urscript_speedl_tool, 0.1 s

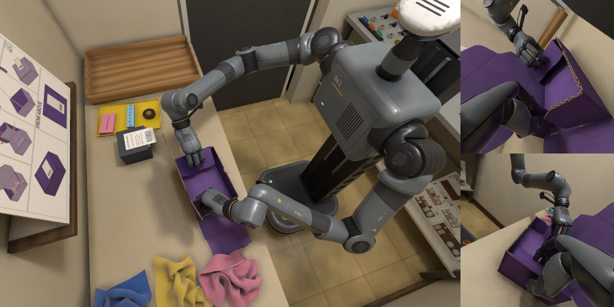R -103 793 430, 3 100 -7, 42 -8 -91, 39, tips 17 22 123, 26 77 125, 6 79 124, -15 75 121. L -57 806 236, -41 91 -9, 68 24 -69, 0, tips 15 -40 122, 24 -53 125, 6 -54 124, -13 -54 121. Base. Camera 857, 3 87 49, 100 -4 0

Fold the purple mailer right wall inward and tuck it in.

speedl(in_tool([-0.003, -0.015, 0.048, 0.14, -0.02, 0.00]), a=5) # right
rq_move(166) # right
set_thumb([0.000, 0.013, 0.000]) # right
set_index([-0.001, -0.015, 0.000]) # right
set_middle([0.000, -0.011, 0.000]) # right
set_ring([0.000, 0.000, 0.000]) # right
speedl(in_tool([-0.023, -0.010, -0.021, -0.06, 0.23, -0.05]), a=5) # left
rq_move(255) # left
set_thumb([0.000, 0.000, 0.000]) # left
set_index([0.000, 0.000, 0.000]) # left
set_middle([0.000, 0.000, 0.000]) # left
set_ring([0.000, 0.000, 0.000]) # left
set_base([0.000, 0.000, 0.00])
